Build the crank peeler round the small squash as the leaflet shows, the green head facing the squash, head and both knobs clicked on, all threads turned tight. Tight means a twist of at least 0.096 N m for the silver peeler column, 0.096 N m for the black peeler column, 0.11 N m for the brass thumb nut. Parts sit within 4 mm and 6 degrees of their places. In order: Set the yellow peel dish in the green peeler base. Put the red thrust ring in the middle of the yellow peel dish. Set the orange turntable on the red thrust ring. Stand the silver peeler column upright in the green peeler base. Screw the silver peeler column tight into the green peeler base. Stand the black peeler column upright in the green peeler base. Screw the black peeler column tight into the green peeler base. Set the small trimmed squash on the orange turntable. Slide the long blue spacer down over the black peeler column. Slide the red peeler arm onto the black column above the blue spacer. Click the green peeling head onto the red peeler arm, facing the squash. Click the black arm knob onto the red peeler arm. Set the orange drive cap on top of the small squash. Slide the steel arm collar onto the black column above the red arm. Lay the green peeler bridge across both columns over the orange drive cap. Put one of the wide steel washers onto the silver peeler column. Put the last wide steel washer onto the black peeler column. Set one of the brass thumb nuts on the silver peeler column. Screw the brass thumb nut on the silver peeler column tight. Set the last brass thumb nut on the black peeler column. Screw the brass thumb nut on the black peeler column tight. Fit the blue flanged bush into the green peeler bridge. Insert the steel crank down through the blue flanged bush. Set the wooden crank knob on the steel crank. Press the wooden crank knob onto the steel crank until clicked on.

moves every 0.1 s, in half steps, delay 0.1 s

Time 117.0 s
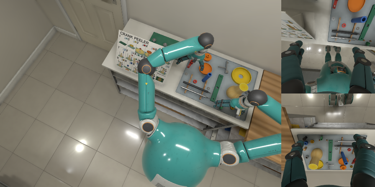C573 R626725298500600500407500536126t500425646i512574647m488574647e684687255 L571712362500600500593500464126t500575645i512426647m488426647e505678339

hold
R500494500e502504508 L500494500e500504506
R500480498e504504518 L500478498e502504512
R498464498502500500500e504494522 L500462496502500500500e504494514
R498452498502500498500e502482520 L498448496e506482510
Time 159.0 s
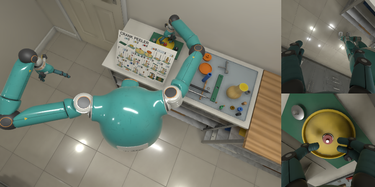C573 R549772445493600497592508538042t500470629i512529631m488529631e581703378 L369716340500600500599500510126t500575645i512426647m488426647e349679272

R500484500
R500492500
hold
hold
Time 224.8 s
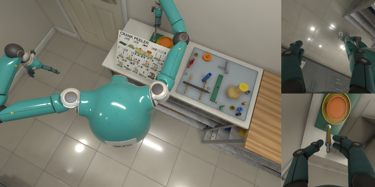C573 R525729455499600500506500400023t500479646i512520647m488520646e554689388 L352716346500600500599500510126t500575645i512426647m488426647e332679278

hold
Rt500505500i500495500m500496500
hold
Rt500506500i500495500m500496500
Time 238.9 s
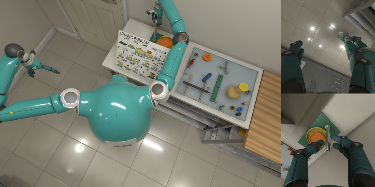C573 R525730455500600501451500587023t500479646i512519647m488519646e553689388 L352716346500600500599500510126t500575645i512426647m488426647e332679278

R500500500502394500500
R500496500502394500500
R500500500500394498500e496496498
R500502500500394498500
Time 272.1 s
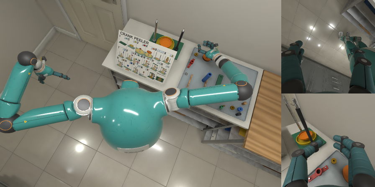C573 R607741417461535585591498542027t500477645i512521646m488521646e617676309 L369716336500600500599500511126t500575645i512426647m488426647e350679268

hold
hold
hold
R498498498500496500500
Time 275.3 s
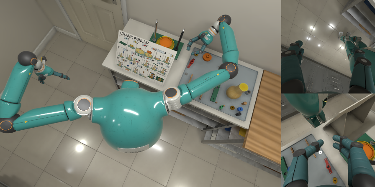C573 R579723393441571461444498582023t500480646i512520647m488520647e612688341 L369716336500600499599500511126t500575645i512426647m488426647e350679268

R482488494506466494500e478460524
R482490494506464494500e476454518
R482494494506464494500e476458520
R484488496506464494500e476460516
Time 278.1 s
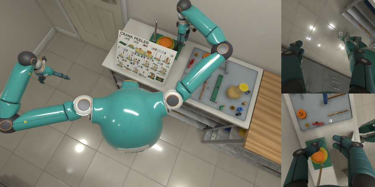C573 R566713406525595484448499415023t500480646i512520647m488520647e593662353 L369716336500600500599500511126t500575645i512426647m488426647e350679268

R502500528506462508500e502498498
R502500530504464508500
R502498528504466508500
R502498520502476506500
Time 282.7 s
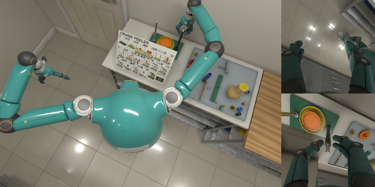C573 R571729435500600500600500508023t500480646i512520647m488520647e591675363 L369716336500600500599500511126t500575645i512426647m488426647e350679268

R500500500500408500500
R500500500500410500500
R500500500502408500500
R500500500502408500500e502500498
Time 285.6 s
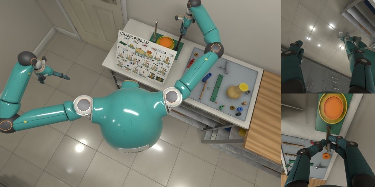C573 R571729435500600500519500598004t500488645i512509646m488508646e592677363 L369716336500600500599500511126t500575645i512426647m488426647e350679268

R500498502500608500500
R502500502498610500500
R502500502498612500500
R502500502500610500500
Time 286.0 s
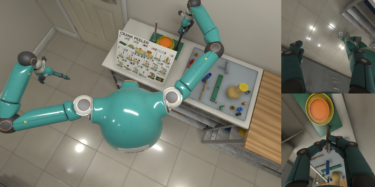C573 R570729435500600499582501557004t500488645i512509646m488508646e592676363 L369716336500600500599500511126t500575645i512426647m488426647e350679268

R502500500500610500500e498488498
R502500500500610500500
R502500500498612500500
R502500500498610500500
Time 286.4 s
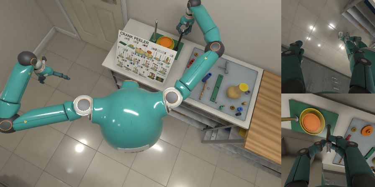C573 R570729435500600500598500479004t500488645i512509646m488508646e591674363 L369716336500600500599500511126t500575645i512426647m488426647e350679268

R502500500498610500500
R502500498498610500500
R502500498498610500500e496486496
R502500498498610500500
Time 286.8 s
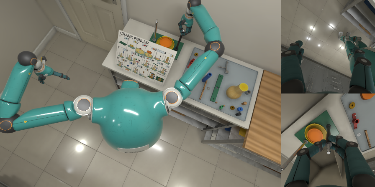C573 R570729435499600500551500414004t500488645i512509646m488508646e591674363 L369716336500600500599500511126t500575645i512426647m488426647e350679268

R500500498498610498500
R500500498498610500500
R500500498500610500500
R500500496500608500500
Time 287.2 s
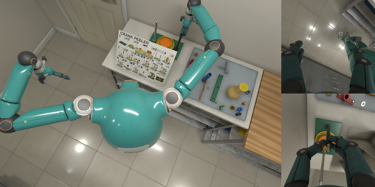C573 R571729435500600500471500404004t500488645i512509646m488508646e590671363 L369716336500600500599500511126t500575645i512426647m488426647e350679268

R500500498498610500500
R498500498498610500500e492486500
R498500498498610500500
R498500498500610500500
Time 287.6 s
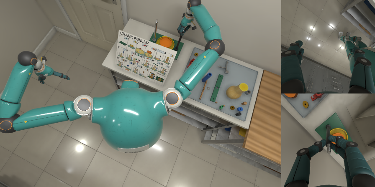C573 R571729435500600500410500456004t500488645i512509646m488508646e589669362 L369716337500600500599500511126t500575645i512426647m488426647e350679268

R498500498500608500500
R498500500500610502500
R498500500498610502500
R498500500498584500500
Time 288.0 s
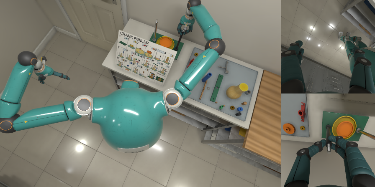C573 R571730435500600501407500536004t500488645i512509646m488508646e589668362 L369716336500600500599500511126t500575645i512426647m488426647e350679268

R498500500500540500500
hold
R498500502500502500500
hold
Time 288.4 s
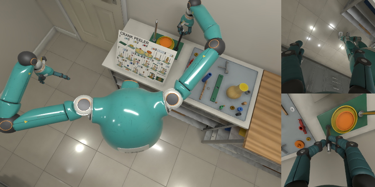C573 R571730435500600500427500569004t500488645i512509646m488508646e588667362 L369716336500600500599500511126t500575645i512426647m488426647e350679268

hold
Rt500508497i500495498m500495498
Rt500501500i500499500m500499500
Rt500499500i500502500m500502500
R498500500500492500500t500498500i500503500m500503500
R498500500500454500500t500497500i500504500m500504500e498496498
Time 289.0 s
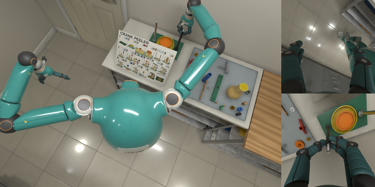C573 R571729435500600500426500568008t500485646i512510646m488509646e588667362 L369716336500600500599500511126t500575645i512426647m488426647e350679268

R500500500502414500500t500493499i500509500m500510500
R500500500502394500500t500493499m500510500
R502502500500390500500m500507500
R502500500500390500500t500499500
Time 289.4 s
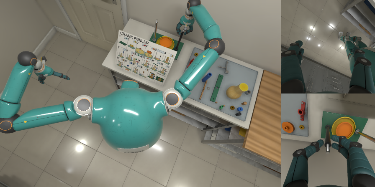C573 R570729435500600500401500512022t500479645i512518646m488518646e588668362 L369716336500600500599500511126t500575645i512426647m488426647e350679268

R500500500500390500500t500501500
R500500500502390500500t500502500
R500500500502392500500e502502500
R500500500502390500500
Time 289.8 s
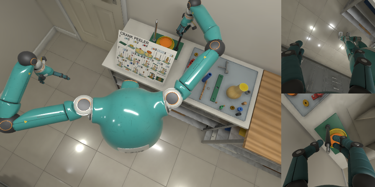C573 R571730435500600500431500428023t500479645i512519646m488520647e590670362 L369716336500600500599500511126t500575645i512426647m488426647e350679268

R500500500500390500500
R502502500500392500500
R500500500502390500500
R500500500502390500500
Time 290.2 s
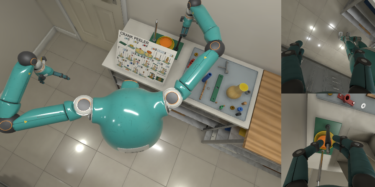C573 R571730435499600500495500400023t500479645i512519646m488520647e590672363 L369716336500600500599500511126t500575645i512426647m488426647e350679268

R500498500502390500500e500502502
R500500500500390500500
R498498500502388500500
R500502500502390500500
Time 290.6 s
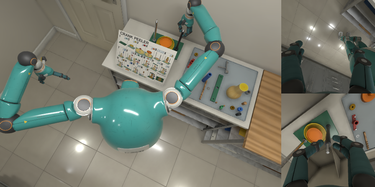C573 R571729435499600500571500429023t500479645i512519646m488520647e591673363 L369716336500600500599500511126t500575645i512426647m488426647e350679268

R502500500502392500500
R500500500500392500500e498500502
R500500500500390498500
R498500500502390500500
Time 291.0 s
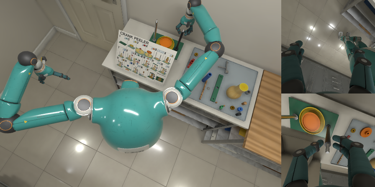C573 R571730435500600499600500504023t500479645i512519646m488520647e591675363 L369716336500600500599500511126t500575645i512426647m488426647e350679268

R500500500500390500500
R502500500500390500500
R500500500500388500500
R500500500502390500500
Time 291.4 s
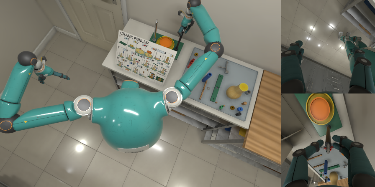C573 R571729435500600499565500576023t500479645i512519646m488520647e592676364 L369716336500600500599500511126t500575645i512426647m488426647e350679268

R500500500502398500500e502502500
R500500500500436500500
hold
hold
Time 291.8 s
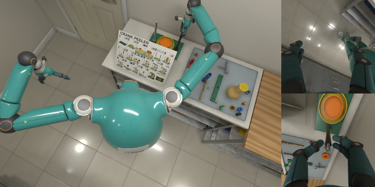C573 R571729435500600500511500599023t500479645i512519646m488520647e592677363 L369716336500600500599500511126t500575645i512426647m488426647e350679268

hold
Rt500504500i500496500m500496500
Rm500495500
Rt500504500i500495500
Rt500504500i500495500m500495500
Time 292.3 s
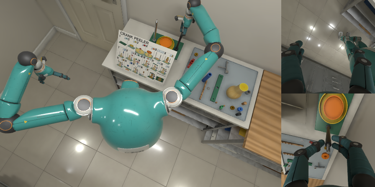C573 R571729435500600500512500599017t500483645i512516646m488516647e592677364 L369716336500600500599500511126t500575645i512426647m488426647e350679268

Rt500504500i500495500m500495500
Rt500504500i500495500m500495500
Rt500499500i500495500m500495500
Ri500495500m500495500
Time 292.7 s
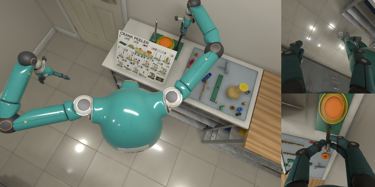C573 R571729435500600500512500599009t500485646i512511647m488511647e592677364 L369716336500600500599500511126t500575645i512426647m488426647e350679268

Rt500501500i500499500m500499500
Rt500508497i500497498m500497498
Rt500514495i500493497m500494497
Rt500517493i500490495m500490495
R500500500500506500500
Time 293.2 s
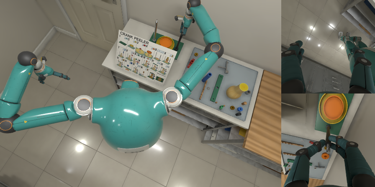C573 R571730435500600500512500599006t500486645i512509646m488509646e592677364 L369716336500600500599500511126t500575645i512426647m488426647e350679268

R500500502500544500500i500489496m500490496
R500498502500586500500i500489496
R500498502500606500500e496490500
R500500502500612500500i500490495
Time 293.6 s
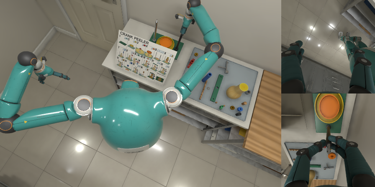C573 R571730435500600500542500591004t500487645i512508646m488508646e592677364 L369716336500600500599500511126t500575645i512426647m488426647e350679268

R502500502500610500500
R502500502500608500500
R502500500498610500500
R502500500498610500500e496488498
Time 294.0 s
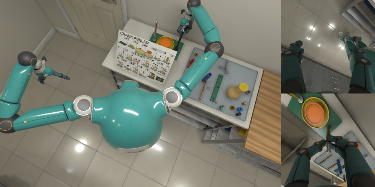C573 R570730435500600500595500530004t500487645i512508646m488508646e592676363 L369716336500600500599500511126t500575645i512426647m488426647e350679268

R502500500500610500500
R502500500500610500500
R502500500498610500500
R502500500498610500500
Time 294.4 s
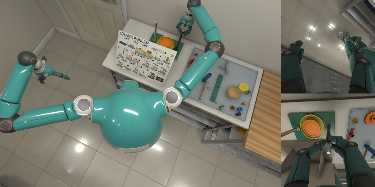C573 R570730435500600500587500451004t500487645i512508646m488508646e591674363 L369716336500600500599500511126t500575645i512426647m488426647e350679268

R502500498500610500500
R502500498500610500500e498488496
R502500498498610500500
R500500498498610500500
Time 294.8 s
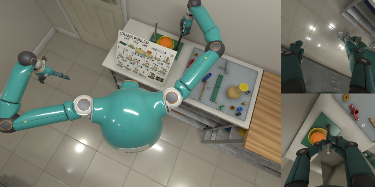C573 R571730435499600501523501403004t500487645i512508646m488508646e591673362 L369716336500600500599500511126t500575645i512426647m488426647e350679268

R500500498498610500500
R500500498498610500500
R500500498498608500500e494488498
R498500498498610500500
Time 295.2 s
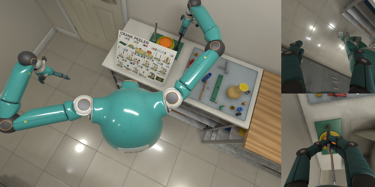C573 R571730435500600500444500417004t500487645i512508646m488508646e590671362 L369716336500600500599500511126t500575645i512426647m488426647e350679268

R498500498500610500500
R498500498500610500500
R498500498498610500500
R498500500498610500500e492488498
